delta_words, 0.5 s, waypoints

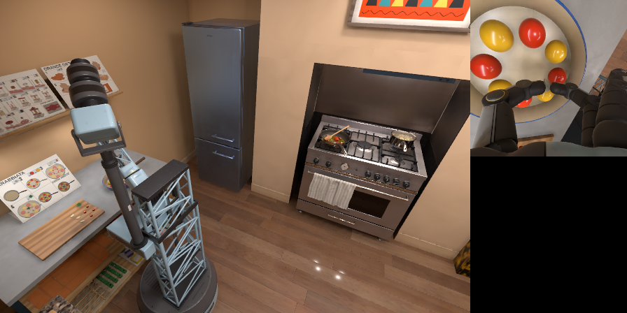R -894 1223 1471, 25 97 -6, 94 -26 -23, 7, tips 0 -18 158, 30 116 164, 0 12 160, -30 116 163. Base. Camera 1288, 0 57 82, 100 0 0

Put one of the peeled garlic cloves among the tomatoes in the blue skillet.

R left 1 down 17 tipaway 0 close 2t500501500i500503497m500498499r500500500 B500500500
